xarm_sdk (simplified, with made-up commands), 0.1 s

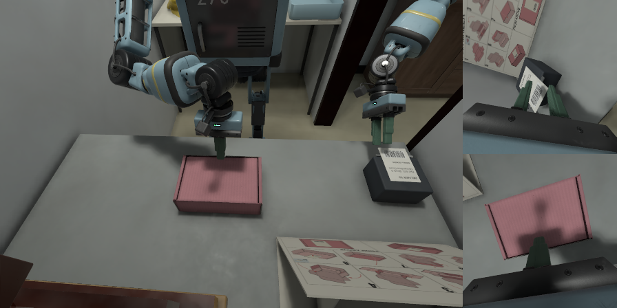R 456 -13 908, 24 -1 -97, -4 -100 0, 0. L 371 445 881, 82 -1 -57, -56 -14 -82, 32. Base. Camera 814 60 1390, -60 -7 -80, -7 100 -4
right.set_servo_cartesian([456.0, -13.1, 907.8, 179.9, -14.1, -2.5])
right.set_gripper_position(0)
left.set_servo_cartesian([370.9, 445.2, 881.2, -124.7, -7.2, -86.1])
left.set_gripper_position(244)
base.move(0.0, 0.0, 0.0)

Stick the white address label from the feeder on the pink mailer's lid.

right.set_servo_cartesian([456.0, -13.0, 907.9, 179.9, -14.1, -2.5])
right.set_gripper_position(1)
left.set_servo_cartesian([358.0, 467.5, 876.7, -122.0, 0.7, -83.0])
